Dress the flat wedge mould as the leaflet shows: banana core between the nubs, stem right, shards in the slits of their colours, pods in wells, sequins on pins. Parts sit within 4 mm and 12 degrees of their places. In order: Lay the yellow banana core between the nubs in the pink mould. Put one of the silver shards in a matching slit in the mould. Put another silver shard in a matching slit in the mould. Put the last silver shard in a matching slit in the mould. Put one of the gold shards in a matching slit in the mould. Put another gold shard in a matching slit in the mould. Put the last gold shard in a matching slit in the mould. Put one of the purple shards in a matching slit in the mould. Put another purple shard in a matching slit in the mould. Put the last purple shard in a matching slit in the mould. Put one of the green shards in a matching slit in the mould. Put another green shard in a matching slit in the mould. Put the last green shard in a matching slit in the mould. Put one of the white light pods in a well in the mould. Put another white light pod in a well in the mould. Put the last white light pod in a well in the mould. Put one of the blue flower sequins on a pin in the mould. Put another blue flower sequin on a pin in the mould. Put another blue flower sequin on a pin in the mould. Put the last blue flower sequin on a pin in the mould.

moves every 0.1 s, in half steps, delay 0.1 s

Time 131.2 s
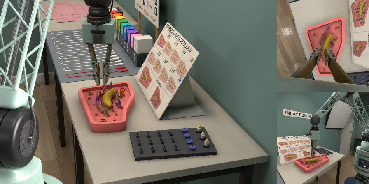C525 R465679666500600501599500490018e443511586

R591496443498492499500
R592500441498492499500
R592500441498492499500
R592502441499494497500
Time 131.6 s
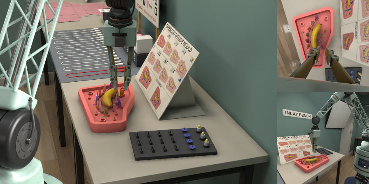C525 R482678655499600501600501495026e454508578

R592500441499494497500
R591500443497492496500
R592500441497492496500
R589500442497494496500
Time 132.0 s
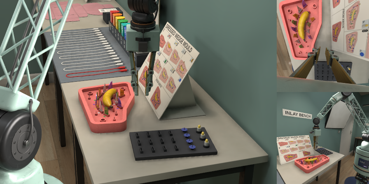C525 R505678641499600501600501501026e465507571

R592500441497494496500
R591500443497492496500
R592500441497492496500
R590500440499492497500
